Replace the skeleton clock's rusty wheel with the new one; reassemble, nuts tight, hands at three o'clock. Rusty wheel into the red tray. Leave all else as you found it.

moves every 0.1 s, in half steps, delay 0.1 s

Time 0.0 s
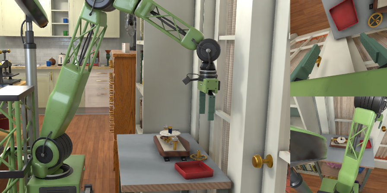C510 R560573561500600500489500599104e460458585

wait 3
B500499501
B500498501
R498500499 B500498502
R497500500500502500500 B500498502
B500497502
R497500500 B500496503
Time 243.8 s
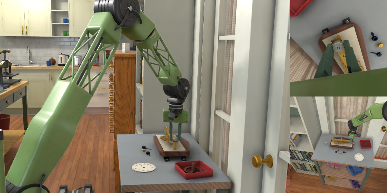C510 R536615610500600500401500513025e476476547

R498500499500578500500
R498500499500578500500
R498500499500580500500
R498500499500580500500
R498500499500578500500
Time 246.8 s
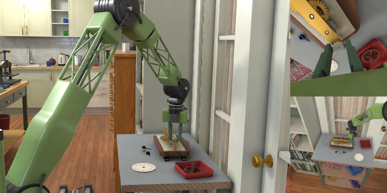C510 R536615610500600500597500475032e476476547

R500500500500422500500
R500500500500422500500
R500500500500422500500
R500500500500422500500
R500500500500422500500
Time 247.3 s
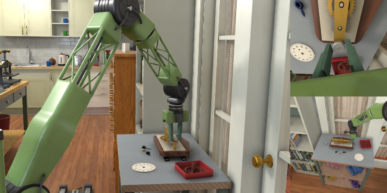C510 R536615610500600500588500548032e476476547

R500500500500420500500
R500500500500420500500
R500500500500422500500
R500500500500422500500
R500500500500422500500
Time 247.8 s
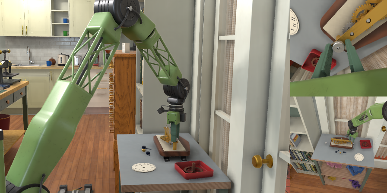C510 R536615610500600500530500595032e476476547

R500500500500422500500
R500500500500422500500
R500500500500422500500
R500500500498422499500
R500500500498422499500
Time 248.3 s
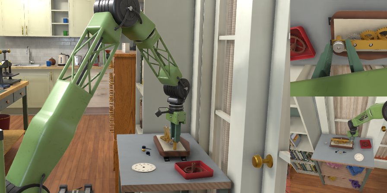C510 R536615610500600500457500590032e476476547

R500500500500422500500
R500500500500422500500
R500500500500422500500
R500500500500452500479
R500500500500516500500
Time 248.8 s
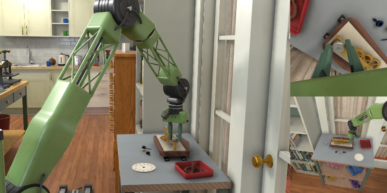C510 R536615610500600500408500539032e476476547

R500500500500564500500
R500500500500580500500
R500500500500582500500
R500500500500584500500
R500500500500584500500
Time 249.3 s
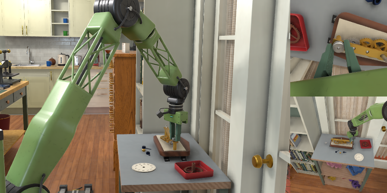C510 R536615610500600500447500585026e476476547

R500500500500582500500
R500500500500582500500
R500500500500584500500
R500500500500584500500
R500500500500584500500
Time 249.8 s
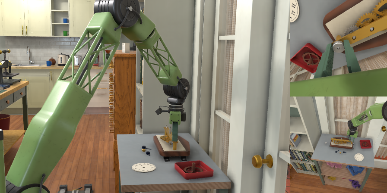C510 R536615610500600500522500598025e476476547

R500500500500582500500
R500500500500584500500
R500500500500562500500
R500500500500528500500
hold
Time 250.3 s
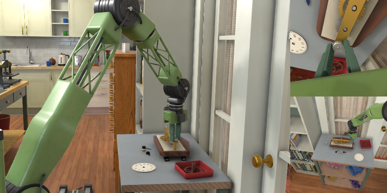C510 R536615610500600500576500565025e476476547

hold
R500500500500502500510
hold
hold
hold
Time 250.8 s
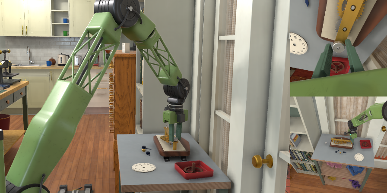C510 R536615610500600500577500563035e476476547

hold
hold
R500484500
R500468503500498500500
R497454518501486498500
R494450538500474500500
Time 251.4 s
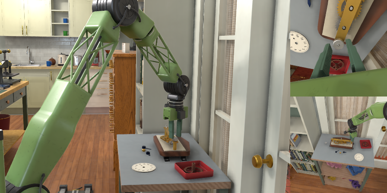C510 R536611611500600500576500565035e475475546

R490452565500468500500
R490464588500466500500
R486476600500466500500
R486484603500468500500
R485492605500468500500
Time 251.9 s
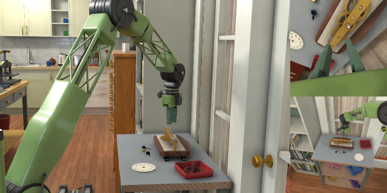C510 R533600632500600500553500585035e471477553

R485500605500466500500
R485508605502466501500
R486514603502466501500
R486522603501466498500
R486530600501468498500
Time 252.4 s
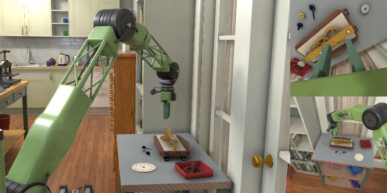C510 R529601661500600500523501597035e472488571

R488544594500468500500
R490556585502466501500
R489572573502466501500
R493582555501468498500
R496582532501474498500
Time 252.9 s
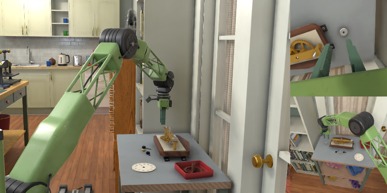C510 R526617684500600499491501600035e474505591

R497568510502482501500
R500544500502490501500
R502526501
R500510500
hold
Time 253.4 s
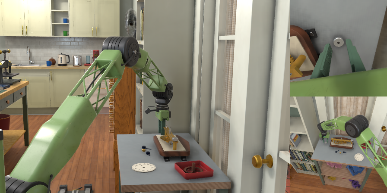C510 R525631687500600500479500598035e476513597

hold
hold
R500510500
R500520500
R500524500
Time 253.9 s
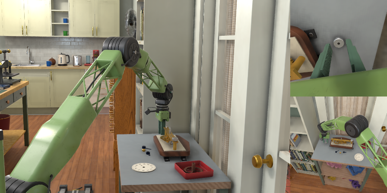C510 R525632687500600500479500598035e476514597

R501520498
R501516498
R500512500
hold
hold
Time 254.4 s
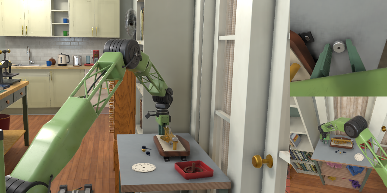C510 R525637687500600500479500598035e477516599

R500500500500500500476
hold
hold
hold
hold
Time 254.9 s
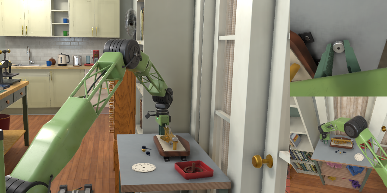C510 R525637687500600500479500598025e477516599

hold
R500496500
R500480500
R500460500
R500448500500498500500
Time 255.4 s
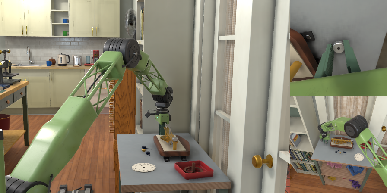C510 R525634687500600500479500598025e477515598

R500446500500494500500
R501454498500482500500
R501462496498470499500
R500468493498464499500
R501468488500462500500
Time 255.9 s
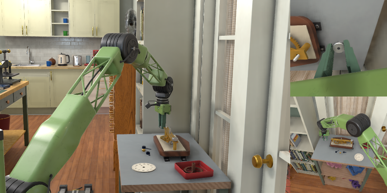C510 R525621686500600500463500593025e475510595

R504470485500462500500
R505472484500464500500
R505474481500464500500
R504474478500464500500
R504478475499464502500
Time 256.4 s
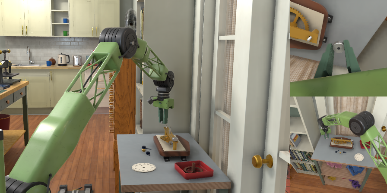C510 R526613682500600500432500574025e474505590

R505482474499464502500
R506484472500464500500
R506484469500464500500
R507488468500464500500
R507492468500464500500
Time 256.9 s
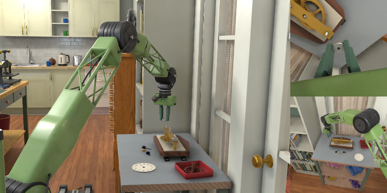C510 R528609674500600500411500546025e474499584

R506496469500462500500
R505502471498462499500
R504508478498464499500
R503512487500468500500
R504510495500480500500
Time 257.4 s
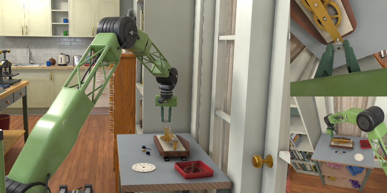C510 R529609667500600500401500512025e474495579

hold
hold
R500506500
R500512497
R500514497
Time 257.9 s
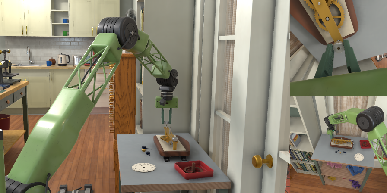C510 R530611666500600500400500506025e474495579

R500510500
R500506500
R500504500
R500500500
hold
R500500500
R500506500
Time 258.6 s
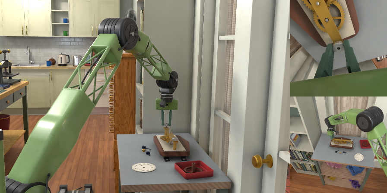C510 R530613666500600500400500506025e475496580

R500510500
R500510500
R500508500
hold
hold
